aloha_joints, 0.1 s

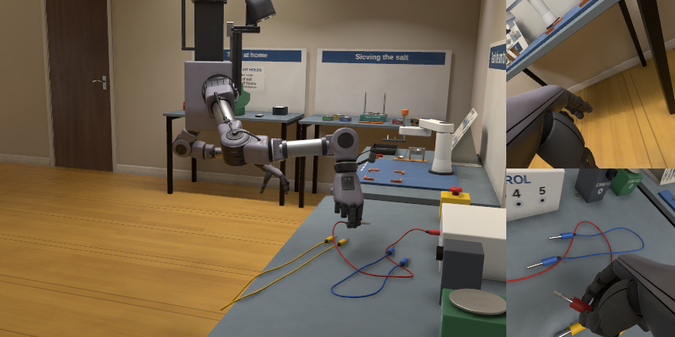R joints 10 65 82 47 -92 83, 412 -690 860, 4 34 -94, 1 -94 -34, 8, tips 15 36 124, 22 60 126, 5 58 125, -12 43 55, -28 40 50. L joints -36 22 128 8 -54 16, 298 334 688, 0 0 -100, -100 1 0, 96, tips 15 12 123, 26 -105 124, 5 -106 125, -16 -106 122, -40 -102 103. Torso joints 356. Base. Camera 45 -2120 1301, 6 98 -20, 100 -6 2
[-0.629, 0.386, 2.232, 0.144, -0.939, 0.279, 1.00, 0.015, 0.012, 0.123, 0.026, -0.105, 0.124, 0.005, -0.106, 0.125, -0.016, -0.106, 0.122, -0.040, -0.102, 0.103, 0.167, 1.132, 1.438, 0.825, -1.603, 1.446, 0.08, 0.015, 0.036, 0.124, 0.022, 0.060, 0.126, 0.005, 0.058, 0.125, -0.012, 0.043, 0.055, -0.028, 0.040, 0.050, 0.356, 0.000, 0.000, 0.000]

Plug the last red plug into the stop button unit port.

[-0.629, 0.387, 2.232, 0.144, -0.939, 0.279, 1.00, 0.015, 0.012, 0.123, 0.026, -0.105, 0.124, 0.005, -0.106, 0.125, -0.016, -0.106, 0.122, -0.040, -0.102, 0.103, 0.168, 1.131, 1.437, 0.825, -1.603, 1.441, 0.00, 0.017, 0.056, 0.117, 0.021, 0.049, 0.122, 0.005, 0.049, 0.121, -0.012, 0.042, 0.056, -0.027, 0.040, 0.051, 0.356, 0.000, 0.000, 0.003]
